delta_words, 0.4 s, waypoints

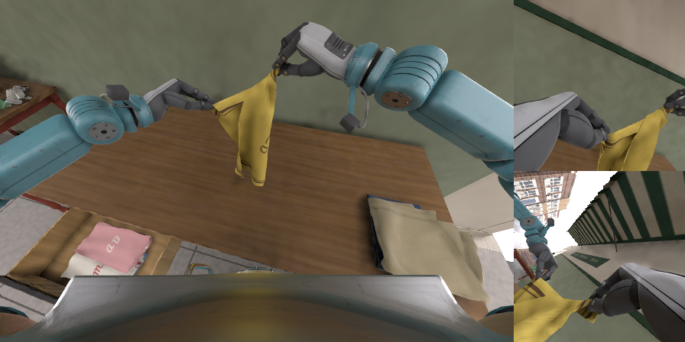R 51 167 389, -55 56 62, -61 -78 16, 0, tips 18 41 125, 22 53 126, 3 44 122. L -119 253 382, 92 38 10, 5 14 -99, 0, tips 14 -43 124, 22 -48 125, 4 -45 125. Base. Head 0 55. Camera 1441, 0 82 57, 100 0 0

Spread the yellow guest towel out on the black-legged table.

R right 9 up 1 near 2 tipaway 8t503541477i495470484m502495496 L right 1 up 15 near 1 tipaway 3 ccw 3 tipleft 11t506464480i496525486m501511493 B500500500
